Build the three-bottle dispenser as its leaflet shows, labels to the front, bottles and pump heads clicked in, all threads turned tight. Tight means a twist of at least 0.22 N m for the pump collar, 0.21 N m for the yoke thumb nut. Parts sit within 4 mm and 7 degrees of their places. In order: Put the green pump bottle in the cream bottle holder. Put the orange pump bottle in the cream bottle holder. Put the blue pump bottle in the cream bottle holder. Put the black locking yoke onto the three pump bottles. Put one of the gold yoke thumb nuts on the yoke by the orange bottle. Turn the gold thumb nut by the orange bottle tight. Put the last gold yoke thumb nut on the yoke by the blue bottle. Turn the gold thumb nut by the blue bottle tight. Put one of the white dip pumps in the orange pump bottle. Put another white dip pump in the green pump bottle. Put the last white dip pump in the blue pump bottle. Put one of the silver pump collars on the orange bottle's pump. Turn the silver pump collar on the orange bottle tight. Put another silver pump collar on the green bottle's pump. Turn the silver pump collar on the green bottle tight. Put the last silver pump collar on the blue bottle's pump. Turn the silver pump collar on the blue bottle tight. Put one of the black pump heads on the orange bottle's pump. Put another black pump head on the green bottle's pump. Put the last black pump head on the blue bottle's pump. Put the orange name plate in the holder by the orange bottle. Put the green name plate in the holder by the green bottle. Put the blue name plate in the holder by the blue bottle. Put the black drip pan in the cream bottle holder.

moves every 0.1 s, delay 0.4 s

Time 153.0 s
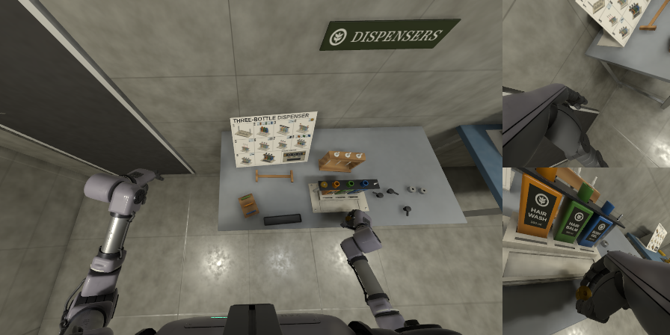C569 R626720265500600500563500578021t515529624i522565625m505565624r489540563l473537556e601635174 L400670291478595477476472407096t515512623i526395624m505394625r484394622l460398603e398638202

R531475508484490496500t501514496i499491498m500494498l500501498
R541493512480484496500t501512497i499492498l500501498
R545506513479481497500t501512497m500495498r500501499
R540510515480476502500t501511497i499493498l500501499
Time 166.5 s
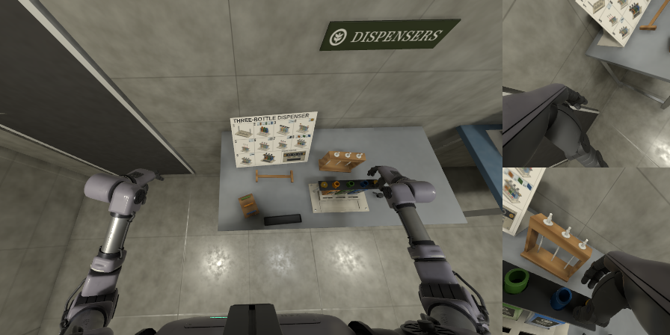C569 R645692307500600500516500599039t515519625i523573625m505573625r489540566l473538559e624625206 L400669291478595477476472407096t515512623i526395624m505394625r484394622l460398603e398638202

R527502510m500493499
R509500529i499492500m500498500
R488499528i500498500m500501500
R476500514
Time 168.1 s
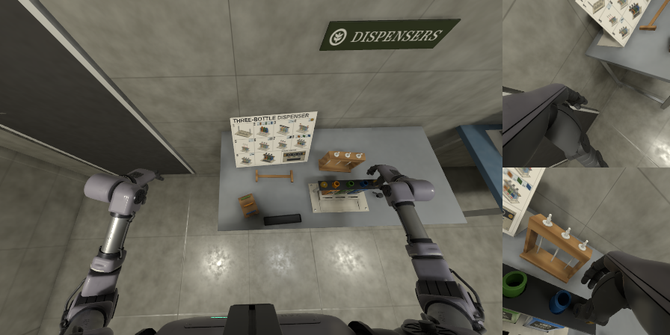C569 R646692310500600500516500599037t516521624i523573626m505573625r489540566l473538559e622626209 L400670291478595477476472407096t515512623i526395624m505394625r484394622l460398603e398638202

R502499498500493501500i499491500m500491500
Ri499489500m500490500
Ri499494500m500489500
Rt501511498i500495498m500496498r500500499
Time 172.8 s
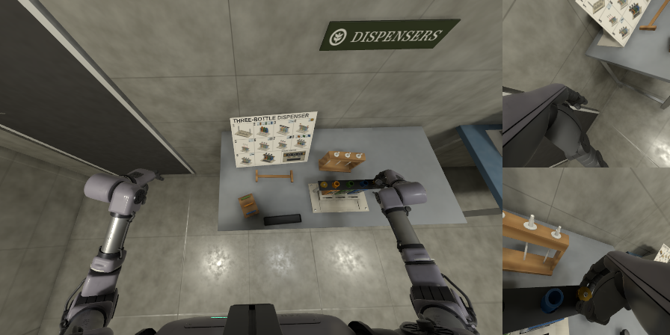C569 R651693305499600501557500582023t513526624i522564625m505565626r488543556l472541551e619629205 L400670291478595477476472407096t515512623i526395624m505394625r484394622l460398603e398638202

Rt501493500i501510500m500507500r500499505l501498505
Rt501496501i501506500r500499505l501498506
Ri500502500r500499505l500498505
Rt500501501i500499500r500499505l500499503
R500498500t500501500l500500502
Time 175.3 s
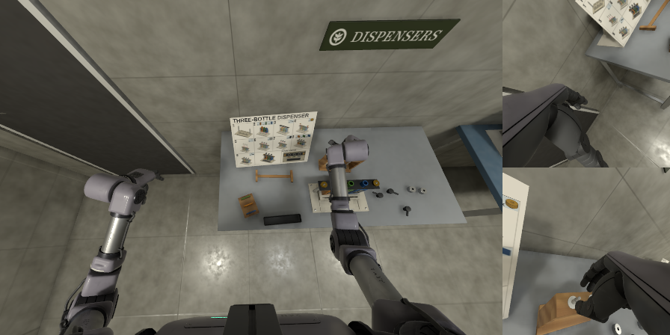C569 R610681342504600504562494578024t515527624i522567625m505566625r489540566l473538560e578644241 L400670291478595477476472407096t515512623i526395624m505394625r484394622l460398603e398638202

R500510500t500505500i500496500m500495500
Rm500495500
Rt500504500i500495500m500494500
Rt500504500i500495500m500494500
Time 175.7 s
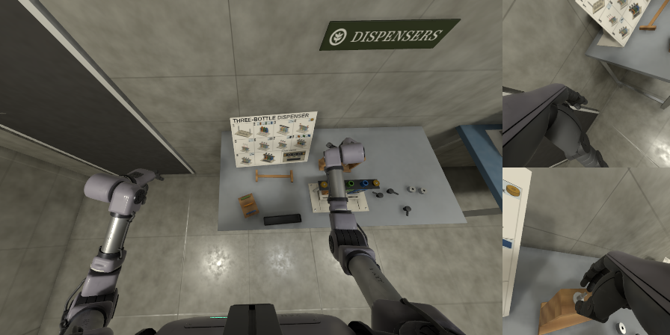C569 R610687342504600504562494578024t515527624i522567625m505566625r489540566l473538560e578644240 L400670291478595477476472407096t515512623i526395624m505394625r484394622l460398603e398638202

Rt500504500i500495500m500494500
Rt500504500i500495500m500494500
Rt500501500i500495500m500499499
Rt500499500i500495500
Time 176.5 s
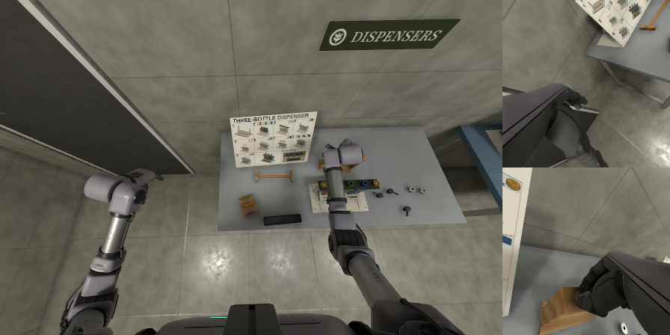C569 R610689342504600505562494578007t515534625i521556625m505556626r489540566l473538560e577644240 L400670291478595477476472407096t515512623i526395624m505394625r484394622l460398603e398638202

R500493501t501504499i500498499l500500497
R500487501t500504499i500496498m500498499r500500497
R500482500t500505498m500497499r500500497l500500498
R500479500t500506498l500500498
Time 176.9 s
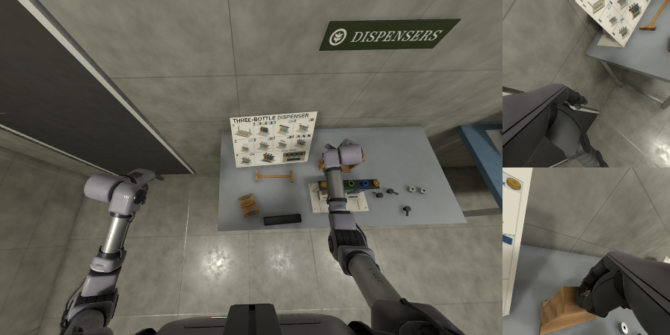C569 R610689342504600504562494578003t515536624i521554625m505554624r489540565l473538559e577644240 L400670291478595477476472407096t515512623i526395624m505394625r484394622l460398603e398638202

R501470500r500500497l500500498
R501459500l500500498
R501451500t501507498r500501497l500501498
R500449500t501508498i500496499l500501498
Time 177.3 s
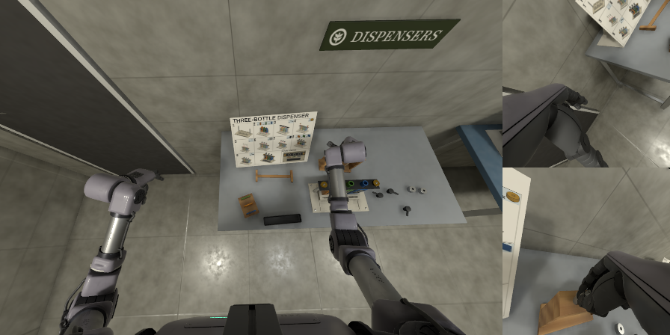C569 R610683342504600505562494578002t515537624i521554625m505554624r489540561l473538556e578644240 L400670291478595477476472407096t515512623i526395624m505394625r484394622l460398603e398638202

R499448499t502509497m500496498r500501498l500501498
R499453494t502510497i500495498r500501499l500501498
R495466475500502500500m500495498r500501499
R491483453500503500500i500494498r500501499l500501499
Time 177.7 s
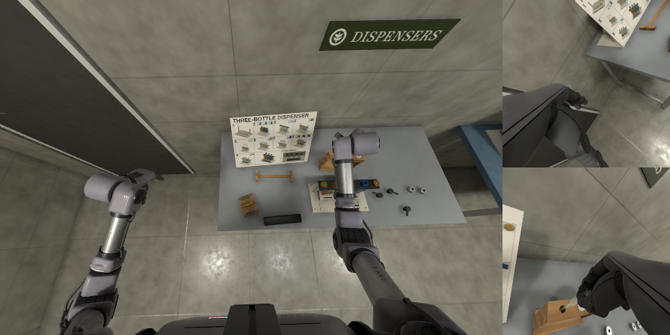C569 R610665342504600505562494578002t515537624i521554625m505553625r488541558l473538554e580643242 L400670291478595477476472407096t515512623i526395624m505394625r484394622l460398603e398638202

R490495441499504500500t501508497i500495498m500496498
R490498441499504500500t501510497
R490500443499504501500
R490505447499503501500
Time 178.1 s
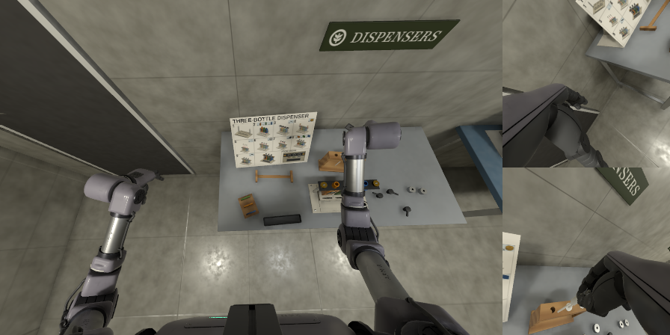C569 R609647334504600505564493577001t515537624i521553625m505553624r488542556l472539552e583641244 L400670291478595477476472407096t515512623i526395624m505394625r484394622l460398603e398638202

R494511465499502500500
R497516484
R499511496t501508498i500496499
Rt501506498i500497499m500498499
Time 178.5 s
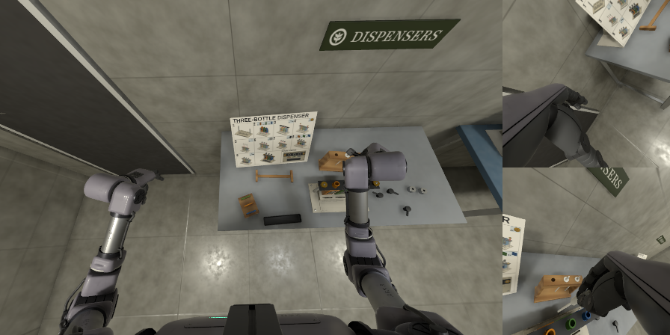C569 R605646313504600505567493574001t515537624i521553624m505553624r488543556l472540551e587646225 L400670291478595477476472407096t515512623i526395624m505394625r484394622l460398603e398638202

R500501500
hold
hold
hold
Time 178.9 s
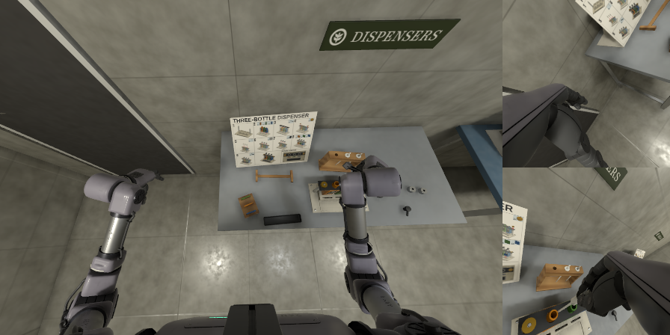C569 R603651303504600504568494573001t515537624i521554625m505553624r488543556l472540551e587648214 L400670291478595477476472407096t515512623i526395624m505394625r484394622l460398603e398638202

R500505500500500502500
R500511500500500503500
R500518500499500502500
R500526500
R499534501500500501500
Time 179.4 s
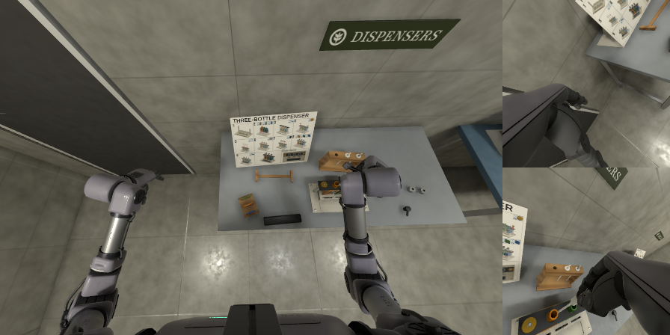C569 R603651303504600504568494573001t515537624i521554625m505553624r488543556l472540551e587648214 L400670291478595477476472407096t515512623i526395624m505394625r484394622l460398603e398638202

R500540500
R500539500t500507498m500496498
R500534499
R500523500t500508498i500496499
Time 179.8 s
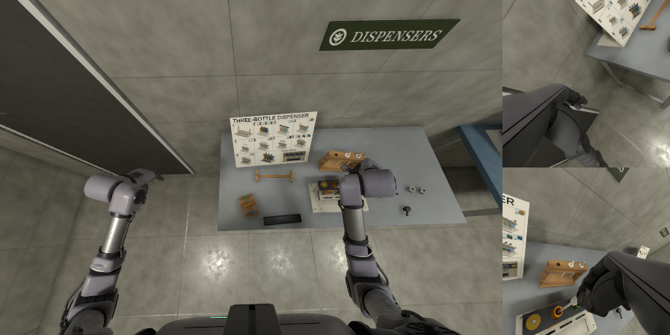C569 R603659303501600503569497573001t515537624i521554625m505553624r488543556l472540551e587648211 L400670291478595477476472407096t515512623i526395624m505394625r484394622l460398603e398638202

R500515500t500507498
R500510500t501506498i500497499m500497498
R500510500
R500512500
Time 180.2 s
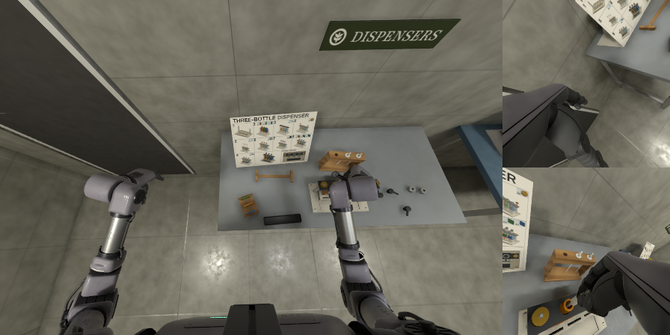C569 R603675303501600503569497573001t515537624i521554625m505553624r488543556l472540551e583650205 L400670291478595477476472407096t515512623i526395624m505394625r484394622l460398603e398638202

R500514500
R500514500
R500513500
R500508500
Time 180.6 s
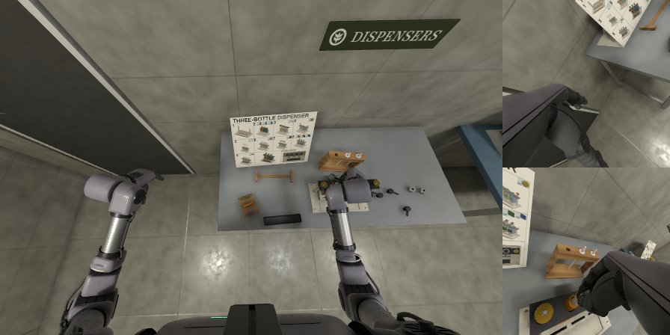C569 R603681303501600503569497573001t515537624i521554625m505553624r488543556l472540551e581650204 L400670291478595477476472407096t515512623i526395624m505394625r484394622l460398603e398638202

hold
hold
Rt500505499i500498499m500498499
Rt500502500i500499500m500499500
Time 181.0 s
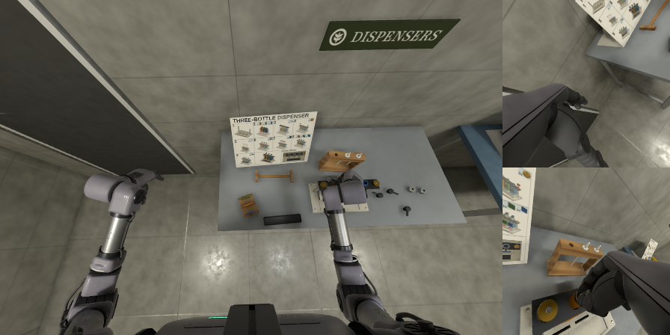C569 R603686303501600503569497573001t515537624i521554625m505553624r488543556l472540551e580651203 L400670291478595477476472407096t515512623i526395624m505394625r484394622l460398603e398638202

Rt500499500i500501500m500501500
hold
Rt500499500i500501500m500501500
Rt500499500i500501500m500501500
Rt500497500i500503500m500503500
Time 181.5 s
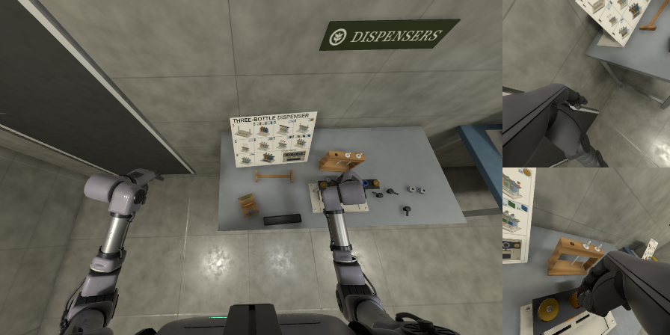C569 R603687303501600503569497573002t515537624i521554625m505553624r488543556l472540551e580651203 L400670291478595477476472407096t515512623i526395624m505394625r484394622l460398603e398638202

Rt500496500i500505500m500505500
Ri501506500m500505500r500499502l500499502
Rt500499500m500504501r500498506l500499504
R500499500m500503501r500498508l501498505
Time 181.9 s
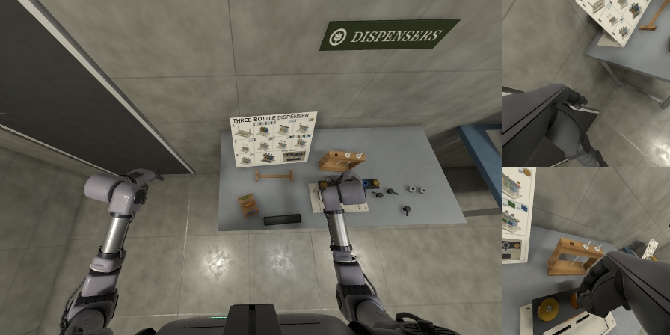C569 R603687303501600503569497573005t515535624i521555625m505555624r488543556l472540551e580651203 L400670291478595477476472407096t515512623i526395624m505394625r484394622l460398603e398638202

R500490500r500498506l500499505
R501481501t500498500i500502500m500503500r500499504l500499504
R505476510t500496500i500505500m500505500
R511477520500499499500t500496500r500500502
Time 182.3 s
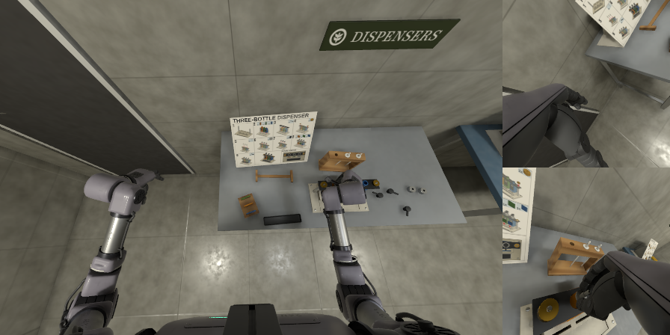C569 R603687303501600503569497573014t515531624i522560625m505560624r488542557l472539552e580651203 L400670291478595477476472407096t515512623i526395624m505394625r484394622l460398603e398638202

R519484535500498499500l500500501
R525492545500497499500
R528496550501496499500
R529498550501496499500
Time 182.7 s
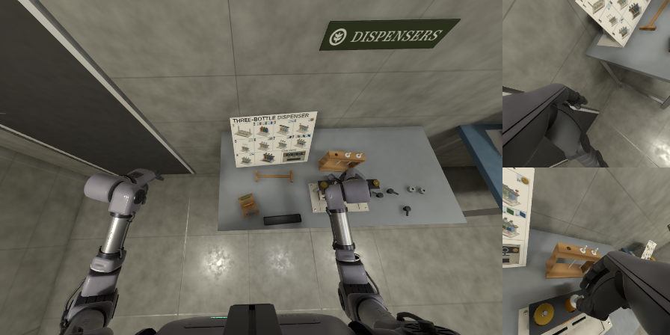C569 R604681305501600503569497573019t515530624i522564625m505564625r489540565l473538559e582650205 L400670291478595477476472407096t515512623i526395624m505394625r484394622l460398603e398638202

R527501548501497499500
R525504545501497498500
R516511529
R506515512
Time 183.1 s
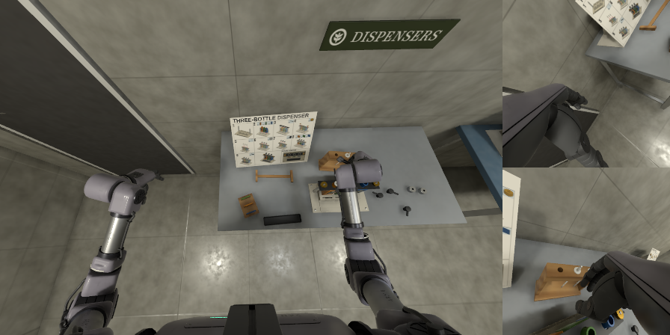C569 R612676320502600503566496575024t515528624i522567625m505566625r489540566l473538559e588647222 L400670291478595477476472407096t515512623i526395624m505394625r484394622l460398603e398638202

R500512502
hold
hold
R500501500
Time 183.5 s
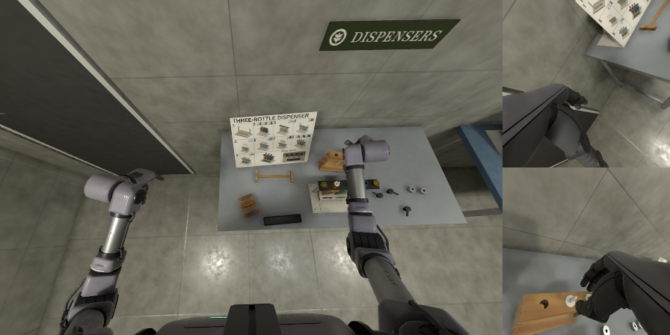C569 R623677339503600504562495578024t515528624i522567625m505566625r489540566l473538559e589641239 L400670291478595477476472407096t515512623i526395624m505394625r484394622l460398603e398638202

hold
R500501500
R500508500
R500516500
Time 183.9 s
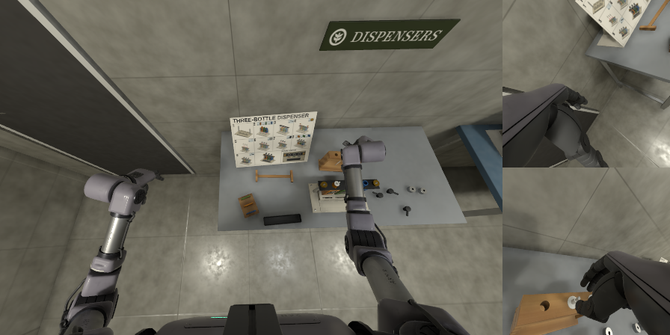C569 R624681341504600504562494578024t515528624i522567625m505566625r489540566l473538559e588641240 L400670291478595477476472407096t515512623i526395624m505394625r484394622l460398603e398638202

R500518500
R500516501t500502500m500499500
R499510500t500505500i500496500m500495500
R499504500
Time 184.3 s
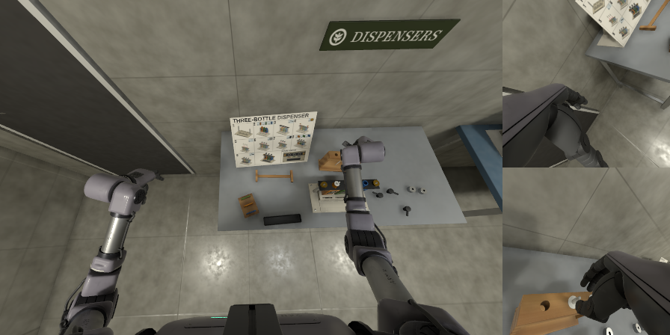C569 R624682341504600505562494578024t515528624i522567625m505566625r489540566l473538559e588641240 L400670291478595477476472407096t515512623i526395624m505394625r484394622l460398603e398638202

Rt500504500m500495500
Rt500504500i500496500m500495500
Ri500496500m500495500
Rt500504500i500496500m500495500
